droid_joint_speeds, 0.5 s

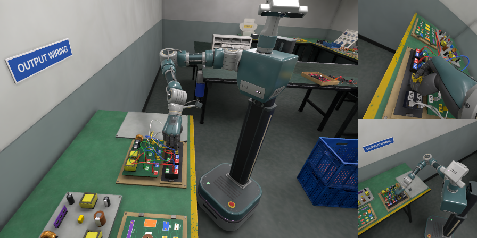R joints 84 49 -102 112 60 -38 39, 518 -42 860, -2 12 -99, 78 62 6, 5, tips 16 32 125, 16 61 126, 6 43 77, -10 41 65, -22 39 58. Torso joints 656. Base. Camera 942 457 1425, -55 -64 -54, -78 62 5

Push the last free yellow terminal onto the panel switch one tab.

[0.09, 0.02, -0.03, -0.05, 0.35, 0.05, -0.34, 0.96, 0.000, 0.000, 0.000, 0.000, 0.000, 0.000, 0.000, 0.000, -0.004, 0.000, -0.002, 0.002, 0.000, 0.000, 0.000, 0.000, 0.000, 0.000, 0.000]
